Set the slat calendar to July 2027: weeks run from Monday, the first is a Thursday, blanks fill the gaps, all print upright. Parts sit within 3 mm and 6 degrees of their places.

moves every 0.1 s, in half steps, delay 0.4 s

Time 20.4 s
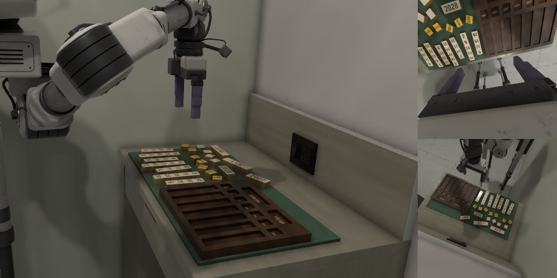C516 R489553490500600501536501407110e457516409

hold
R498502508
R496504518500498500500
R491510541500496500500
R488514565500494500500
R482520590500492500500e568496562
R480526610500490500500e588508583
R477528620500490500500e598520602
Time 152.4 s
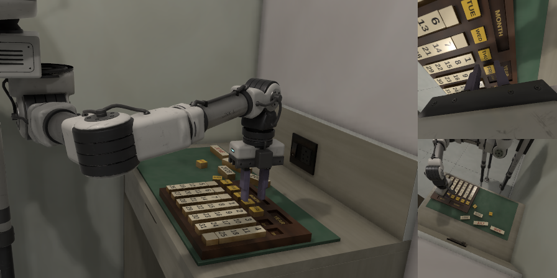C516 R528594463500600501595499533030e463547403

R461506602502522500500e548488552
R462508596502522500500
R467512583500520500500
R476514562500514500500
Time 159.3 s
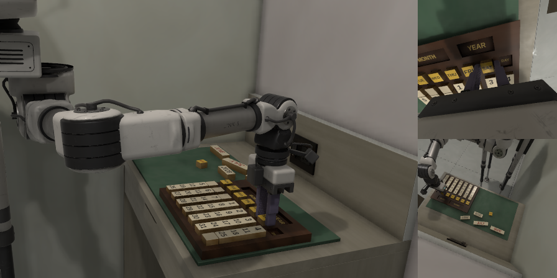C516 R534600449500600501537501407030e458544400

R470486581500456500504
R463490600500446500500
R459494610500440500500e541500530
R459496612500438500500e545496537
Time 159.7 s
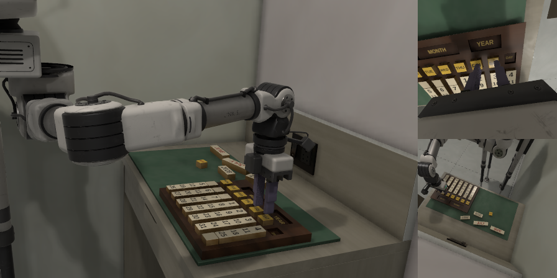C516 R532595454500600501545501411030e459542401

R458498614500438500500e550500542
R458500614500440500500e555504549
R458500614502440500500e555502555
R458500614502438500500e556502562
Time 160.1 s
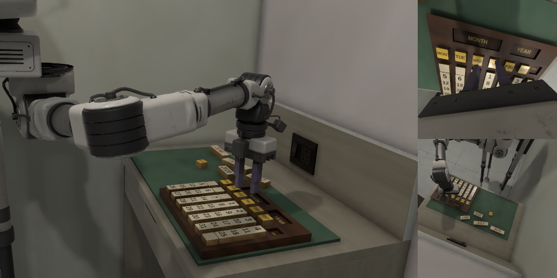C516 R524593475500600501576500436034e465541405

R458500614500438500500e558504570
R456502613500438500500e556500578
R457504611500438500500e554500588
R459504612500440500500e551506591
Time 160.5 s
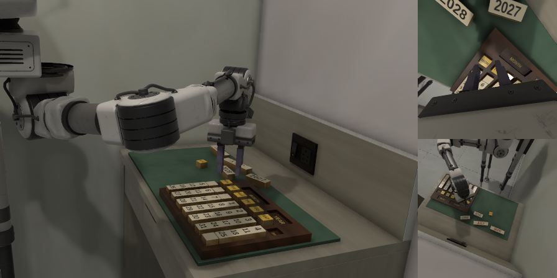C516 R516592499500600501597500475034e476540416

R462508606502444500500e544510588
R467512591502450500500e535510584
R475516568500462500500e523506561
R484518546500476500500
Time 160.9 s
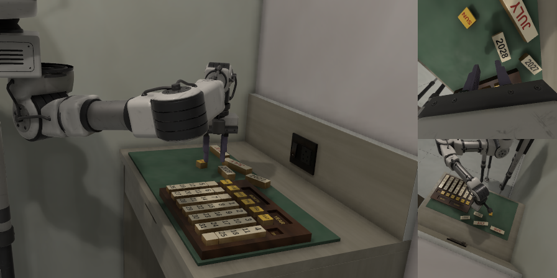C516 R507593523500600500598500520034e488540432

R490516525500488500500
hold
R500502502502498500500
hold
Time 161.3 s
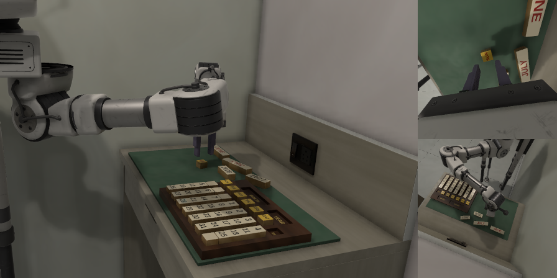C516 R500596540500600500586500551034e496542449

hold
R500512498
R500524498
R500528500
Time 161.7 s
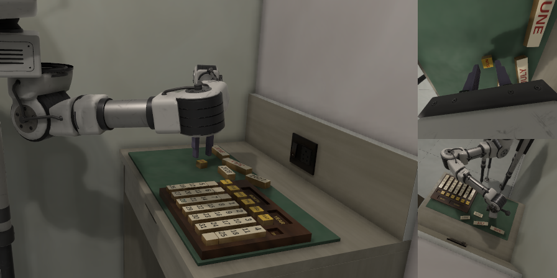C516 R500597542499600501584500554034e497543452

R500524500
R500516500
R500508500500500500483
hold
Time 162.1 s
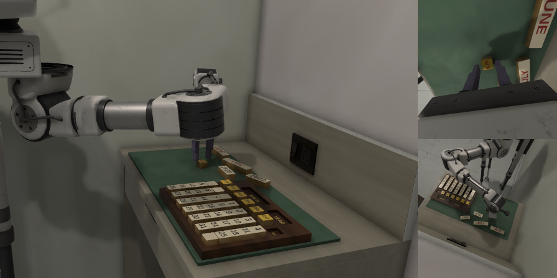C516 R500600542499600501584500554034e497545452

hold
hold
hold
hold
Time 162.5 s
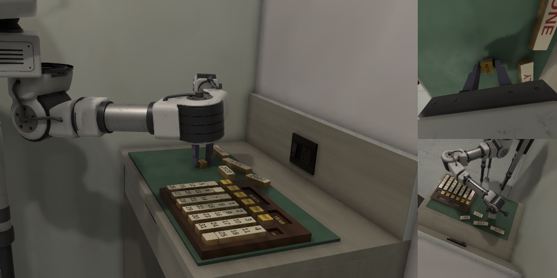C516 R500603542499600501584500554034e497547452

R500498500500500500491
R500486500
R500472498500502500500
R505462489500510500500
R509460477500522500500e490472479
R516464454500542500500e482470459
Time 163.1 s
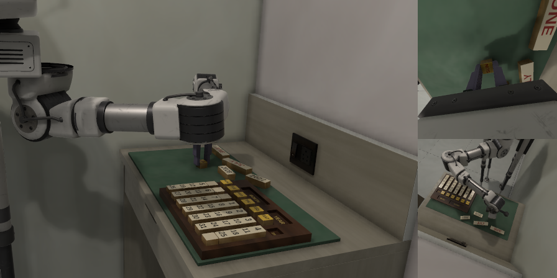C516 R500603542499600501584500554024e497547452

R525468434500562500500e475476439
R534478411500582500500e464482420
R540484396500596500500e454482412
R541490390500602500500e447486408
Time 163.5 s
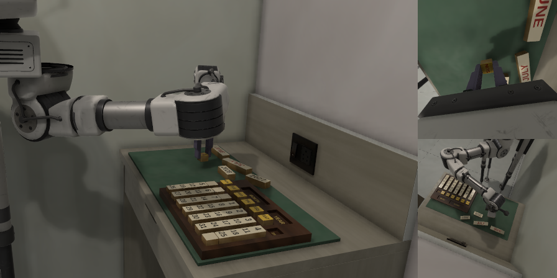C516 R501596540499600501588500548024e496543450

R541496388500604500500e443486416
R541500388500604500500e441484423
R541500390500604500500e441486432
R541500390500604500500e442486440
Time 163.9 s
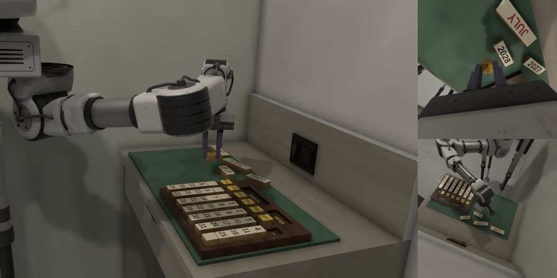C516 R507591522500600501600500493024e489539434

R541500388500604500500e444488449
R541500388500604500500e446488455
R541500390500602500500e451488462
R541500390500602500500e456486470
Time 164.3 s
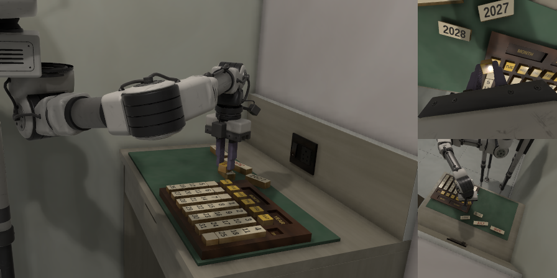C516 R515590502501600501575500433024e477536417

R541500390500604500500e461488475
R539502390500604500500e464492478
R538506392500602500500e471492483
R536508403500590500500e480494489
